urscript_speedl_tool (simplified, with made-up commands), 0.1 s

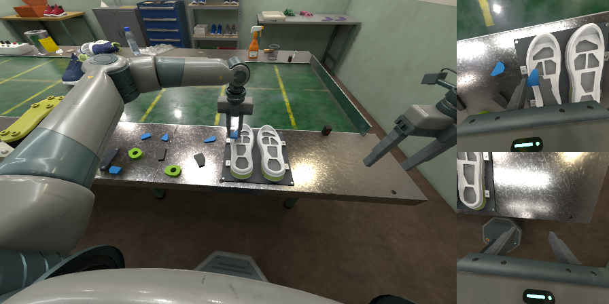R 441 342 249, 0 100 0, 99 0 -14, 88. L 24 459 494, -1 100 -1, 100 0 -10, 32. Base. Head 8 49. Camera 547, 0 76 65, 100 0 0

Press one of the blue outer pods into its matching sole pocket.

right: speedl(in_tool([0.001, -0.001, -0.003, 0.00, 0.00, 0.00]), a=5)
right: rq_move(80)
left: speedl(in_tool([0.015, 0.021, 0.037, 0.00, 0.00, 0.00]), a=5)
left: rq_move(214)
set_base([0.000, 0.000, 0.00])
set_head([0.00, 0.00])
